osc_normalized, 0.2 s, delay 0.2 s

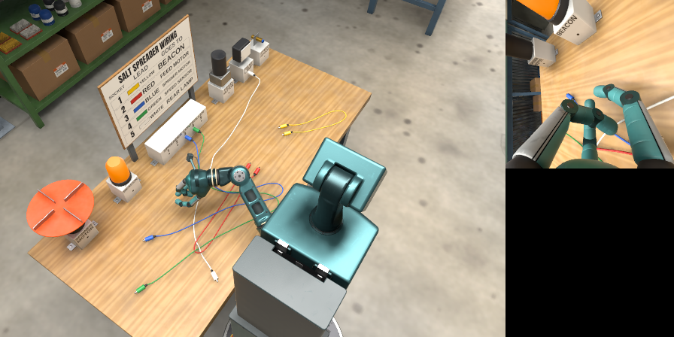R 80 527 86, -46 58 -67, 42 -53 -74, 24, tips 0 29 106, 14 8 152, -14 8 152. Base. Camera -379 -95 1320, 47 32 -83, 56 -83 0

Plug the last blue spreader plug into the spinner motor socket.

[-0.226, -0.057, -0.041, -0.019, -0.005, 0.175, 0.67, 0.000, 0.000, 0.000, 0.000, 0.000, 0.000, 0.000, 0.000, 0.000, 0.000, 0.000, 0.000]
